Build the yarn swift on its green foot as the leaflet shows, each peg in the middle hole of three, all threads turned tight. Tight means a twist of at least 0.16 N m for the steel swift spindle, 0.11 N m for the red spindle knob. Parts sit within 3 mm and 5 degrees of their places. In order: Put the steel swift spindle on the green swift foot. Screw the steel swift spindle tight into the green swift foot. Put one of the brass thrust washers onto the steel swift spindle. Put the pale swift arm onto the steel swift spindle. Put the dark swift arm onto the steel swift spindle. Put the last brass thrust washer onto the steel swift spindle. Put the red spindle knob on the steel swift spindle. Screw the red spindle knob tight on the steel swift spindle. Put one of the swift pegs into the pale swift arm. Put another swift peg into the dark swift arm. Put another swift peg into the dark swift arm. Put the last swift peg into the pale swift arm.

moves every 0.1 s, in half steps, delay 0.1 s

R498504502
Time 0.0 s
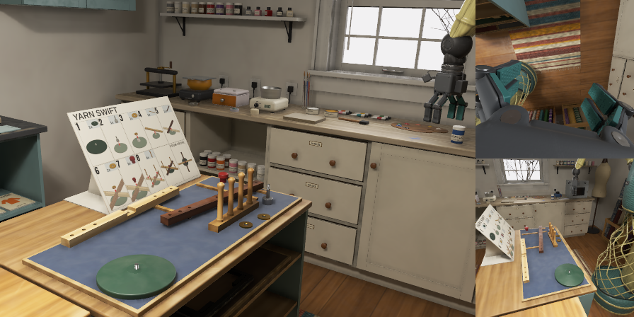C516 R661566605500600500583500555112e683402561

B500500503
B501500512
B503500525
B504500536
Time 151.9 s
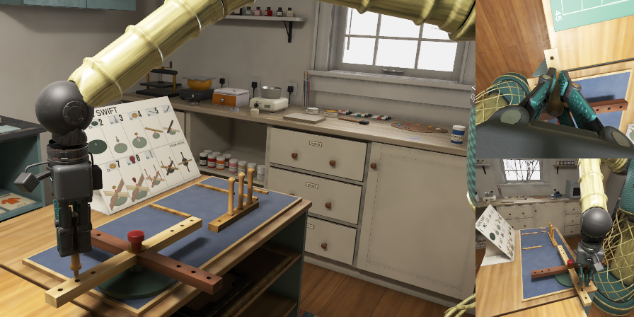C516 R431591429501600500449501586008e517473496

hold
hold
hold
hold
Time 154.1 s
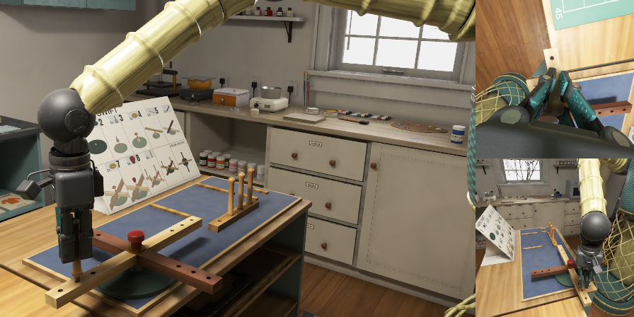C516 R432595429500600500449501586008e516475496

R504512500
R504512502e496528472
R502510504e495530476
R500508504e498522470
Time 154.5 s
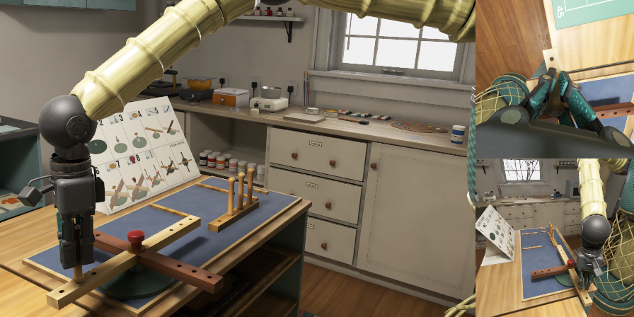C516 R432597429501600500449501586008e516476496

Re498516464
hold
hold
hold
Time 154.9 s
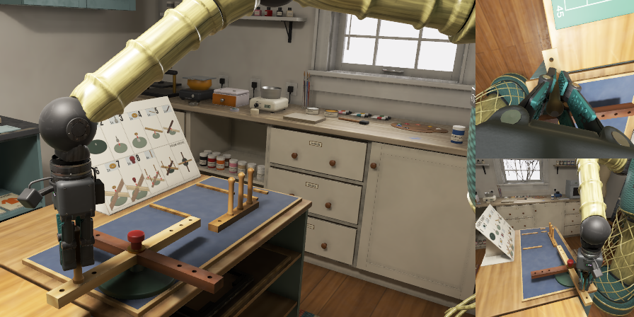C516 R432598429500600500449501586008e516477496

R502502504500500500521
hold
hold
hold
hold
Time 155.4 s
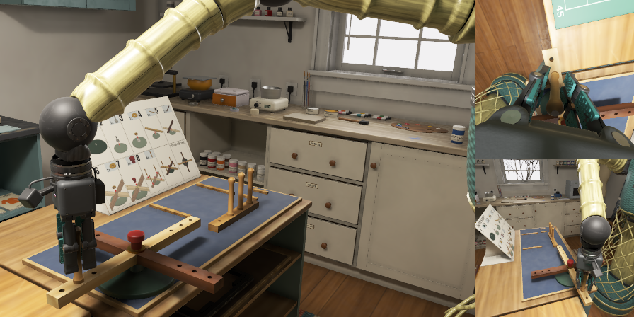C516 R432598429500600500449500586029e516477496

hold
R500486504
R500464504
R502430504
R506404506
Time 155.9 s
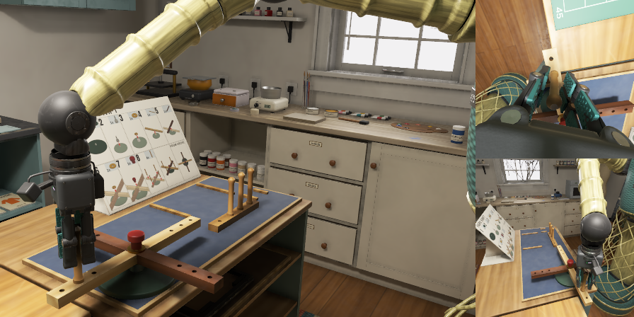C516 R432595429500600500449500586029e516474496

R513392525498498500500e514438505
R525400545e519436525
R540422572500498498500e524436539
R553446591500496498500e529440552
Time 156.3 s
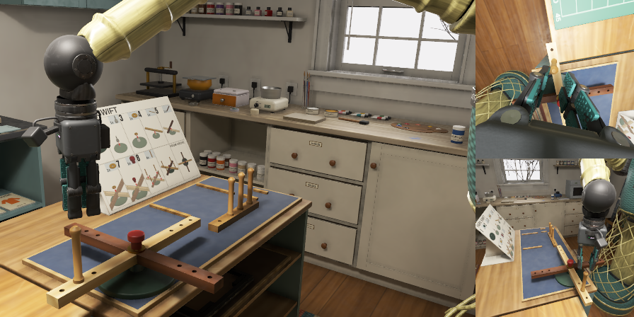C516 R434574432500600499448501586029e521457504

R560466602500494498500e531448560
R562482608e531458560
R562496610500496498500e531466558
R562504610500494498500e533472556
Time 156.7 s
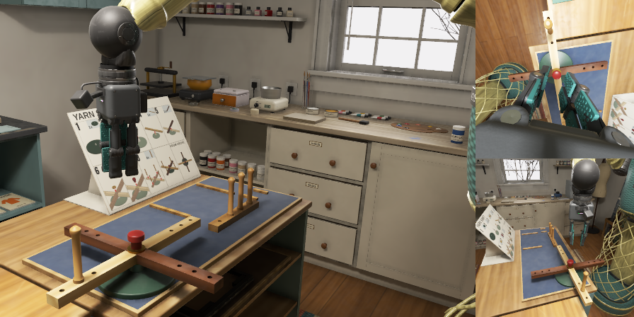C516 R448562454500600499446500584029e531443524

R564510610500494498500e533478554
R564514610500496498500e533482552
R562518608500496498500e531486550
R562522606500496498500e531488548
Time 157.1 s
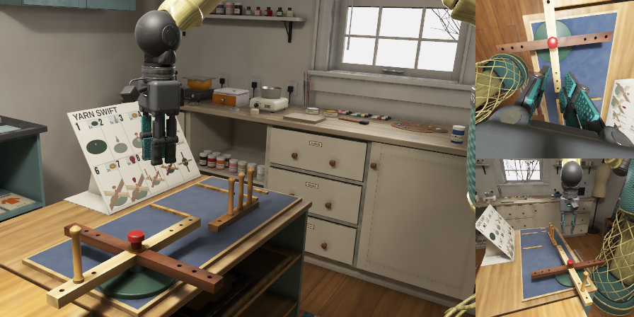C516 R462563477500600499442500582029e542437543

R562528606502496498500e531492546
R562530606502494498500e534494544
R562532604e534496542
R560536604500496500500e532500540
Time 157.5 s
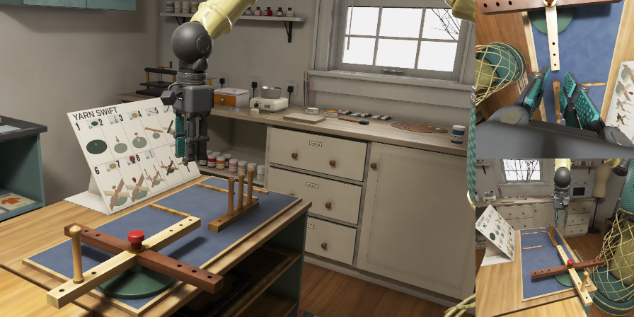C516 R476568500500600500439500579029e553436560

R558540601500494500500e532502538
R559544599e528506534
R553546591500496498500e523508527
R546548579e513510519
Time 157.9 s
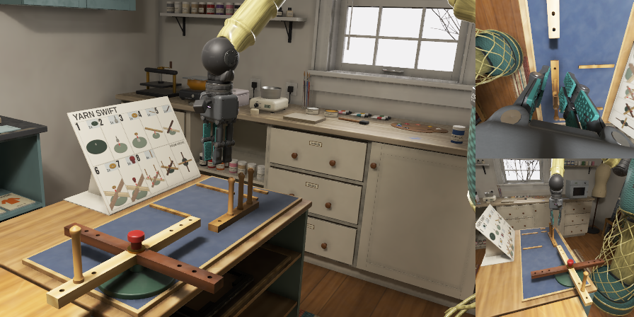C516 R490577522500600500437500577029e565438575

R529546554502498500500e500510506
R512540531e488506493
R499526510
hold
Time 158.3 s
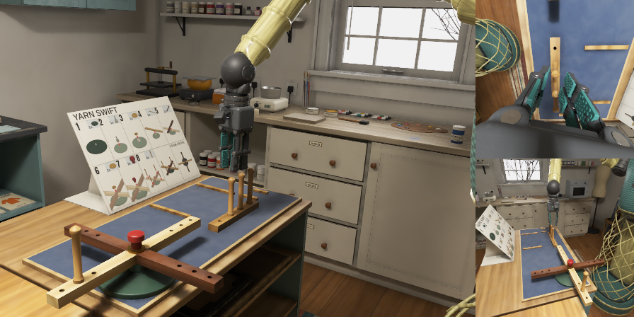C516 R498585535499600499435500576029e568443581

R483508487
hold
hold
hold
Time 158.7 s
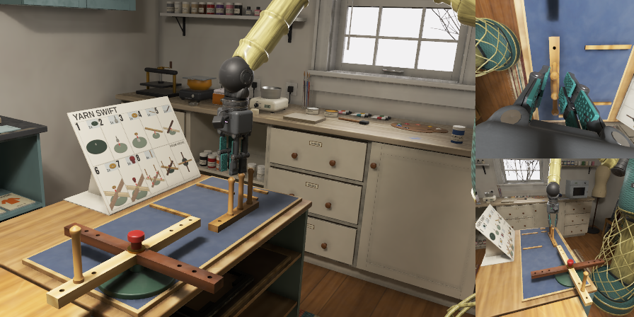C516 R497587535500600500435500576029e565444579

R505502514498500500500
hold
R507502510
hold
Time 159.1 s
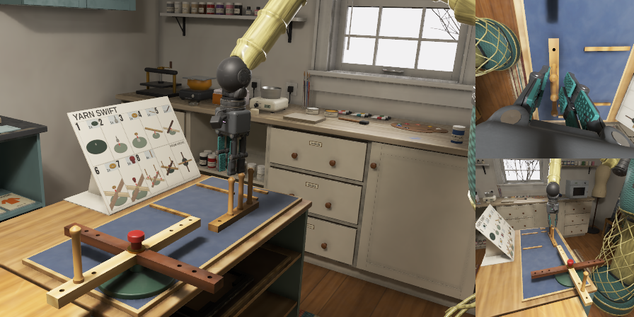C516 R497587535501600500435500576029e568443581

hold
hold
R496506502
R492506500
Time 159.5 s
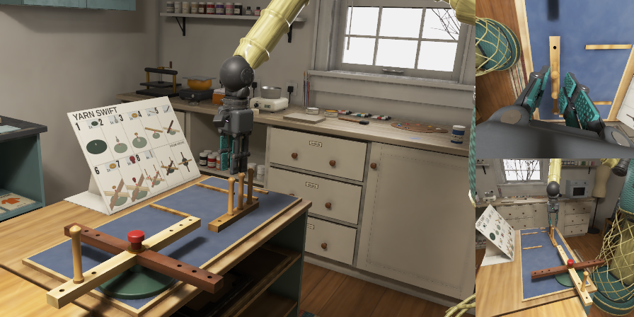C516 R498587536500600500435500576029e569443582

hold
hold
hold
hold
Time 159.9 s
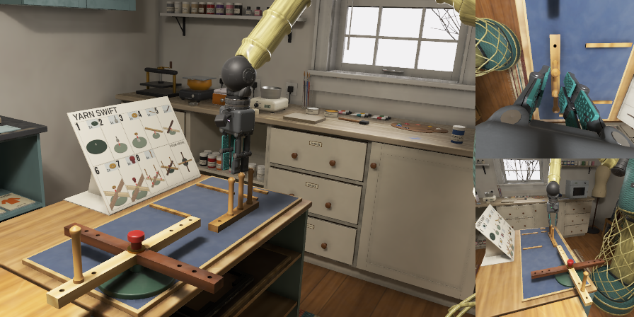C516 R499587536500600499435500576029e566444580

hold
hold
hold
hold
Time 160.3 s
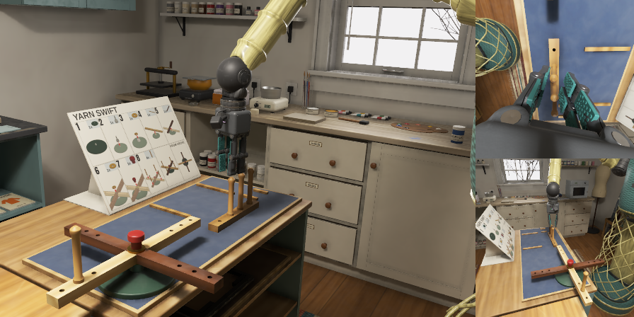C516 R497587534501600500435500576029e566444580

hold
R500504504
hold
hold
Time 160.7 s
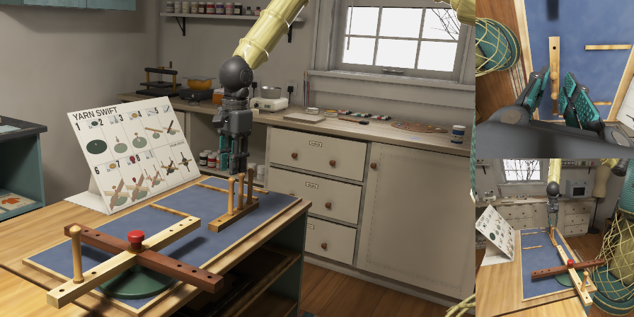C516 R498587535500600500435500576029e567444580

hold
hold
hold
hold
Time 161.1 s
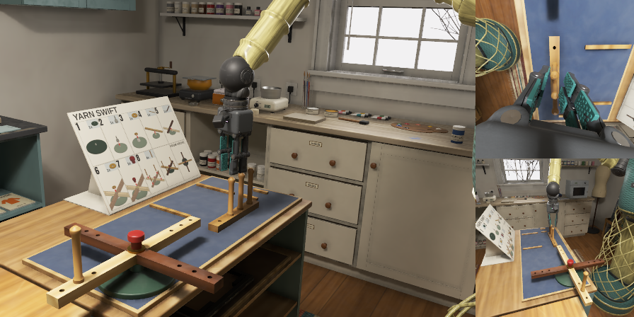C516 R498587535500600500435500576029e565444579

hold
R502502504
R500502504
hold
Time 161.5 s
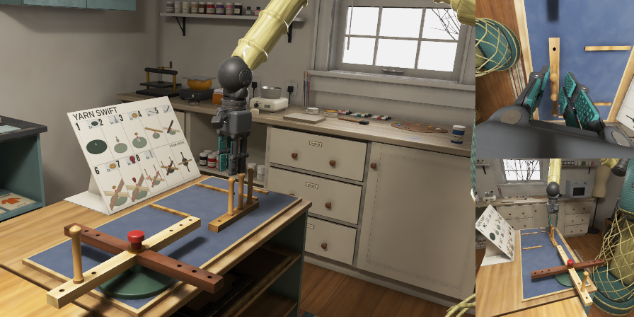C516 R497587535500600500435500576029e566444579

hold
hold
R494518500
R496532500
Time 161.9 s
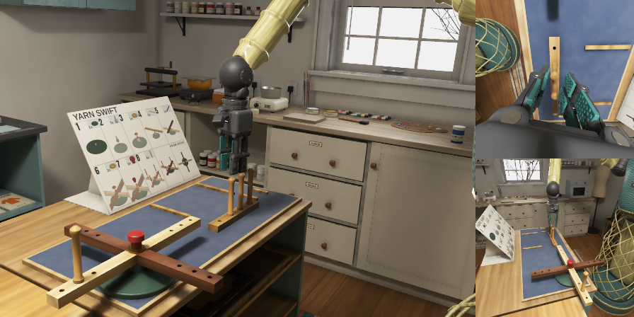C516 R498587535500600500435500576029e565444579

R500542502
R500548504
R496552502e488512495
R496552500e488512495
